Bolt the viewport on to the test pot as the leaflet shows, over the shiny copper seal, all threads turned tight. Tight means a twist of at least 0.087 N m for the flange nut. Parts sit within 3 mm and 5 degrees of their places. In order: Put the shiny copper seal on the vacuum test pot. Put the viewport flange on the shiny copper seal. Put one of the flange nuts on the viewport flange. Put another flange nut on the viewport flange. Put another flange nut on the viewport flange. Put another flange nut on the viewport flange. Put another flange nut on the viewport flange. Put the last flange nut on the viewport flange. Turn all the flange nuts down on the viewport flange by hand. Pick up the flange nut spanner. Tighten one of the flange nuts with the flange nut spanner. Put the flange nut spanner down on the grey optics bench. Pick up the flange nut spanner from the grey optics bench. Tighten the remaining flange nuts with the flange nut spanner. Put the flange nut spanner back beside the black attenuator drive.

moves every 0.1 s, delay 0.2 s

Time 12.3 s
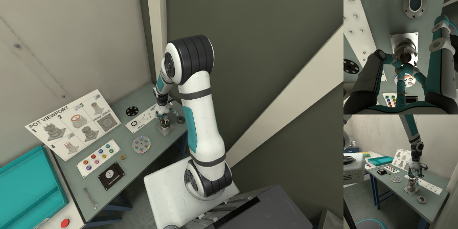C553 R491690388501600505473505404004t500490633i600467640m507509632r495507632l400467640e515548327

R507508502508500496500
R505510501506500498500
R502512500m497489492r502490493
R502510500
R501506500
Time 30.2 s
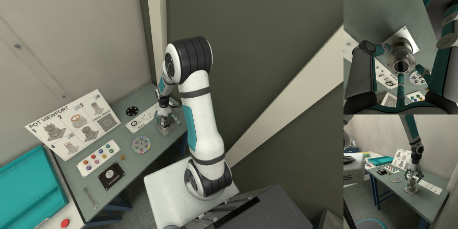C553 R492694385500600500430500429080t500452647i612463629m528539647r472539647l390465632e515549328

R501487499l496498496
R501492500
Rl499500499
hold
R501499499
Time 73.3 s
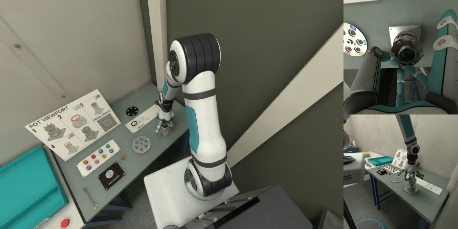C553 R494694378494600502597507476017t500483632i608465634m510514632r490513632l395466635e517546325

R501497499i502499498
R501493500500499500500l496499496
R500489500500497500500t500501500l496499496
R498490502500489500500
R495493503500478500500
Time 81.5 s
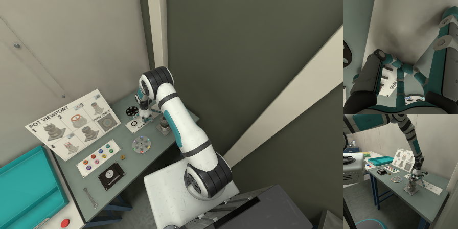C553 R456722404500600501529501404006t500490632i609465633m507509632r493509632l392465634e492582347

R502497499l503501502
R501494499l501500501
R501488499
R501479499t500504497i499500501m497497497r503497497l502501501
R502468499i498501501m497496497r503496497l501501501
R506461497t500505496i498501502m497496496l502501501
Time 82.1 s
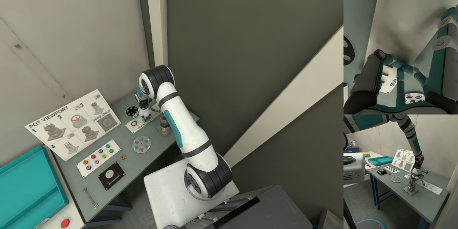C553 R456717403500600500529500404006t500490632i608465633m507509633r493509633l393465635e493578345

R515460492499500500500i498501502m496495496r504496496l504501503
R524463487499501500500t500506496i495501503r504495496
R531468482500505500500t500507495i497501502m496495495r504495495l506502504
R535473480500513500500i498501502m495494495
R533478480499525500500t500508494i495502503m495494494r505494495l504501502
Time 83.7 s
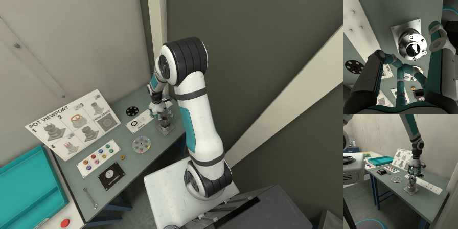C553 R482689388500600500460500408005t500490633i590471645m507509633r493509633l410471645e511549327

R507504498500500501500
R508507498
R507509498
R504508499501501500500
R502506499501504500500
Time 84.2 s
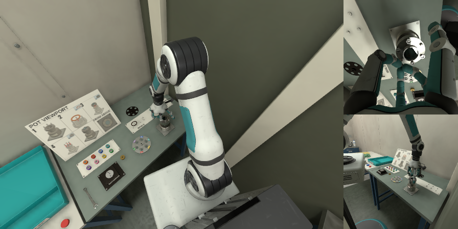C553 R485692387500600500460499408005t500490633i590471645m507509633r493509633l410471645e512550329

R501503499500509500500
R501502499500514500500
R501501499500518500500
R501500499500518500500
R501500499500514500500
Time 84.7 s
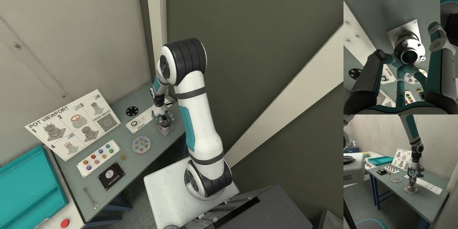C553 R485694387500600500442500418005t500490633i590471645m507508633r494509632l410471645e512551330

R501500499500509501500
hold
hold
Rt500508493m495494495r504494495
Rt500504497m498498498r502497498
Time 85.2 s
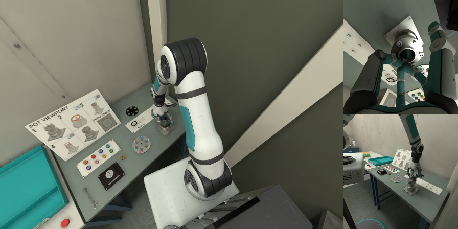C553 R485694387499600500431500428007t500489632i590471645m508509633r493509632l410471645e512551330

Rt500499500m500501500r500501500
hold
Rt500499500m501501500r499501500
Rt500498500m501501500r499501500
Rt500497500m501502500r498502500
Rt500493500i505498497m503505500r497505500l495498497
Rt500489500i513496492m504507500r495507500l487496492
Rt500489500i513496492l487496492
Rt500491501i513496491l487496491
Rt500494502i510496492l490497493
Ri508497493l492498494
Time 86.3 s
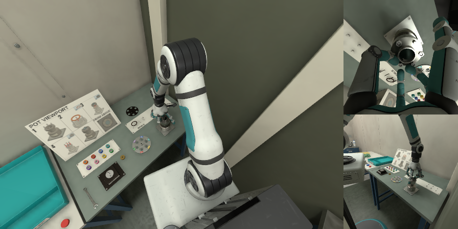C553 R485694387499600500431500427025t500478631i601467638m512516633r488516632l399467638e512551330

R502500500500500500500t500496503i506498496l494498495
Rt500497504
R502498500i502499498
R502496500t500497504
R501492500t500498503l499500499
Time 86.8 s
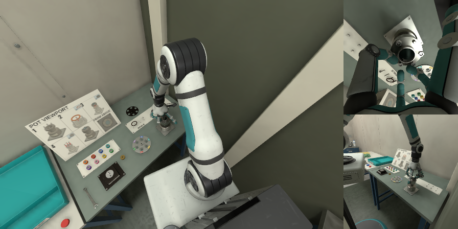C553 R485694387499600500431500427027t500477631i612464630m512517633r487517632l388464630e512551330

R499487501500502500500
R491488504500509500500t500503499i501500500
R481493509500517500500t500504498
R469504516500527500500
R461514521500535500500
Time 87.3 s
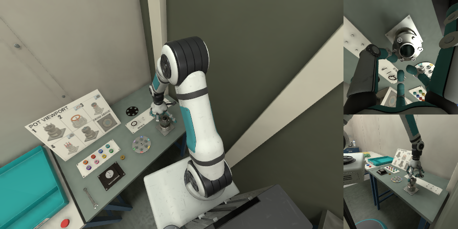C553 R483689388500600500427500432028t500476634i613463629m512517633r487517632l387464629e512549328

R457518523500539501500
R456518523500539501500
R457519522500539501500
R459521521500538501500
R467526517500530501500
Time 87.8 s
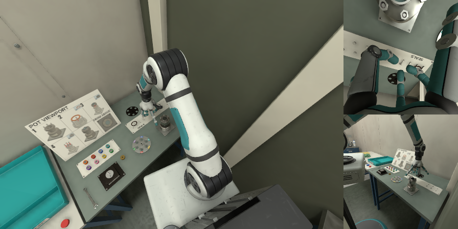C553 R460697401500600500400500496026t500479633i613463629m512517633r487517632l387464629e497566339

R478532512501520500500
R489529506501511500500
R497522501
R502512500
hold
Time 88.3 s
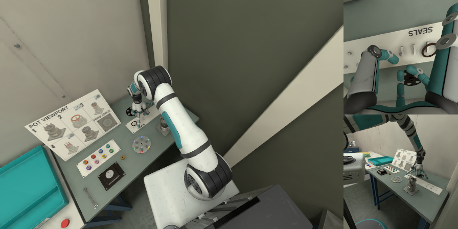C553 R446713408501600500407501537026t500479633i613463629m512517633r487517632l387464629e490583345

hold
hold
R500504498
R500509496500501501500
R501511496
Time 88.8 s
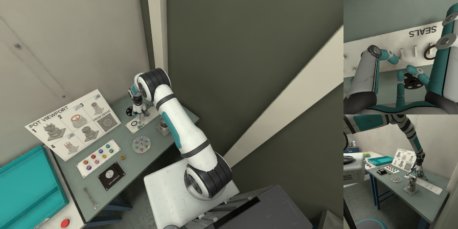C553 R446715408500600500407500536026t500479633i613463629m512517633r487517632l387464629e489584345

R501511497
R501509499
R500506500
R500503501
R499501502
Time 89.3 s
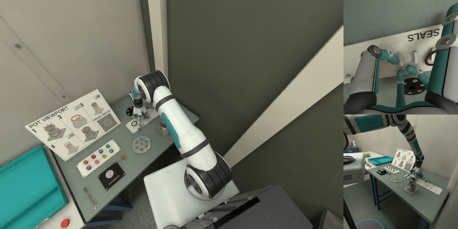C553 R446721407499600500407499537026t500479633i613463629m512517633r487517632l387464629e488587346

R499500503
R498499503
R498498502
R498498502
R498499502
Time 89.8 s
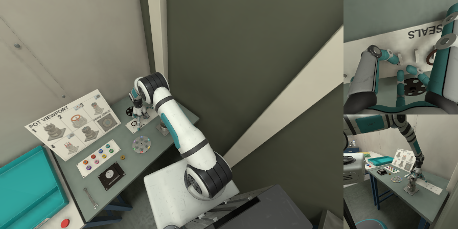C553 R445722408499600500407499537026t500479633i613463629m512517633r487517632l387464629e488589347

R498499503
R499499503
R499499502
R498499502
R497499502
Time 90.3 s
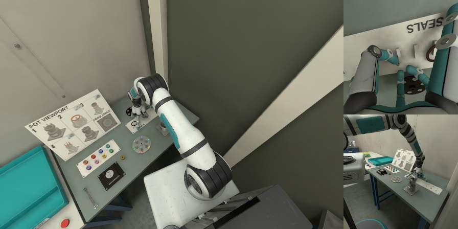C553 R443722410499600500407499537026t500479633i613463629m512517633r487517632l387464629e487590347

R497498502
R498496502
R500492502
R503488502
R506488503
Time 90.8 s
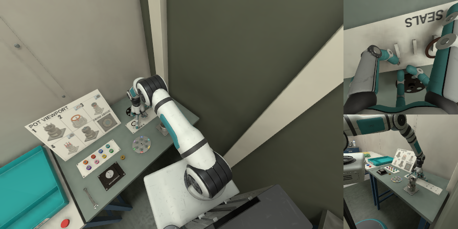C553 R441721411499600500407499537026t500479633i613463629m512517633r487517632l387464629e487592347

R507490504
R505494502
hold
R501499499
hold
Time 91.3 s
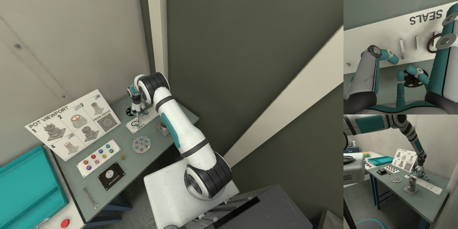C553 R443717413499600500407499537026t500479633i613463629m512517633r487517632l387464629e488589347

R501499500500498500500
R500500499500489500500
R498501498500478500500
R495501497500468500500
R495502497500464499500
R497504498500471499500
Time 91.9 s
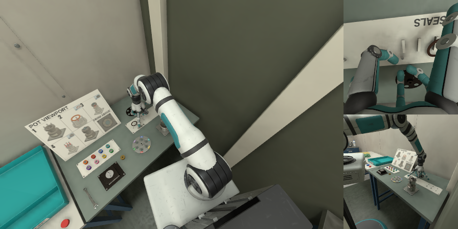C553 R442717412500600500401500515026t500479633i613463629m512517633r487517632l387464629e487590347

R498505499500482500500
R499505499500492501500
R500505498
R500503498
R499501497
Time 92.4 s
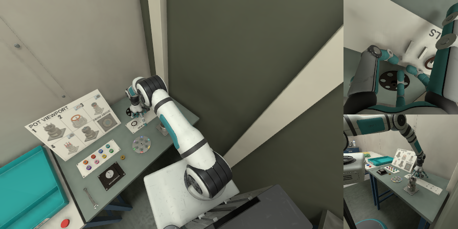C553 R440720412500600500403500477026t500479633i613463629m512517633r487517632l387464629e486593347

R499500497
R499499496
R499498496
R499496497
R501493499
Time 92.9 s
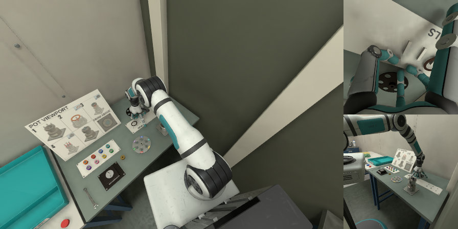C553 R439721410500600500403500477026t500479633i613463629m512517633r487517632l387464629e485593347

R504490500
R508490500
R511492501
R508495501
hold
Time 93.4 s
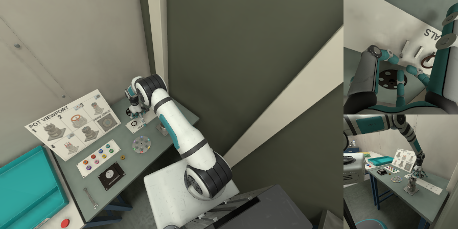C553 R440718410500600500403500477026t500479633i613463629m512517633r487517632l387464629e486590346

hold
R502501498500498500500t500502500m499498500r501499500
R503502496500497500500t500505500m497497500r503496500
R504505495500496500500t500502499i499500501m498498499r502498499l501500501
R504508495501496500500t500501500i499500500m499499500r501500500l500499500
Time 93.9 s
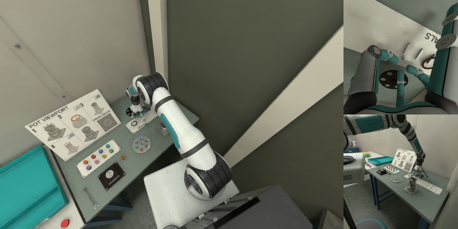C553 R442717410500600500403500476025t500479633i613463629m512517633r487517632l387464629e487589346

R503510497t500501500m500499500r501500500l500499500
R502508498500499500500t500504498i499500501m498497498r502497499l502501502
R501505499t500501500i503499497m499499500r500499500l500501500
R501502499t500501499i503499497m499499499r500499499l500501500
Rt500499501i503499497m501500501r500500501l499500499
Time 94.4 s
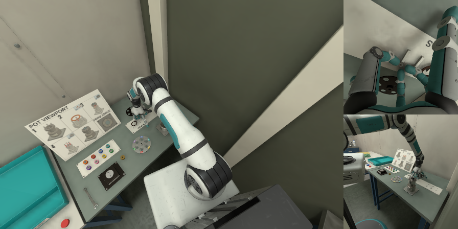C553 R443722409500600500404500471016t500484632i609464632m509513632r490514632l388463630e487590347

R502500500i504499497
hold
Ri502500498m501500501
Rt500501501m500499501r500499501
Rt500504500m498496500r502496500
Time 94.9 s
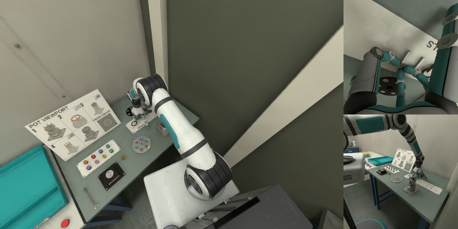C553 R443722409500600500404500471016t500484632i613463629m509513632r491513632l388464629e487591347

Rt500505500r503496500
Rt500505500m497496500r503496500
Rt500505500m498496500r503496500
Rt500501500m500499500r501500500
Rt500503497i498500502m499497497r502498497l501500501
Ri495501504l504501504
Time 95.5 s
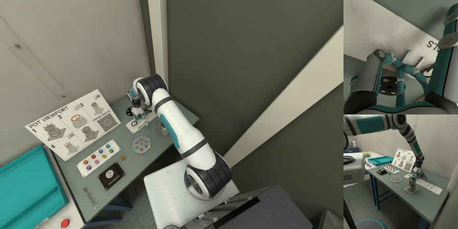C553 R443722409500600500404500471007t500489633i613464629m507510633r493509633l388464629e487591347

Rt500504498i494502505m498497498r503497498l505501504
Rl505501504
Ri496501503
Rl503501503
hold
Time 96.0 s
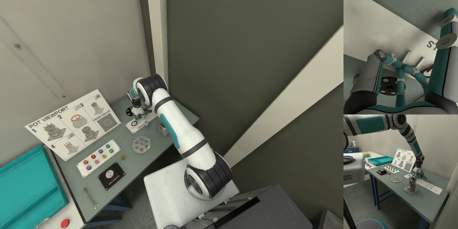C553 R443722409500600500404500471006t500490633i607465634m507510633r493509633l393465634e487591347

hold
R501498499i499501501l498500499
R501495498
R503491498500501500500
R506485497500505500500t500503497i499500501m497497497r503497497
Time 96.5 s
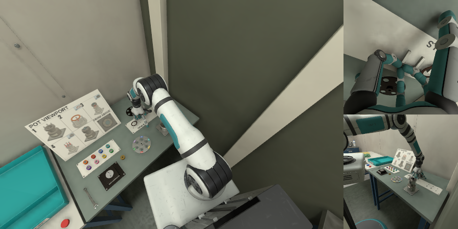C553 R443721408500600500404500471006t500490633i604466636m507509633r493509633l394466635e487590347

R515479494500515500500t500504497i498500501m496496497r503496497l499499499
R524473490500525500500t500505496i497501502m495496496r504496496
R533469487500534500500i496501502l501500500
R538467484500540500500t500506495i497501502m495495495r504495495
R539466483500541500500i496501503m494495495r505495495l501501501
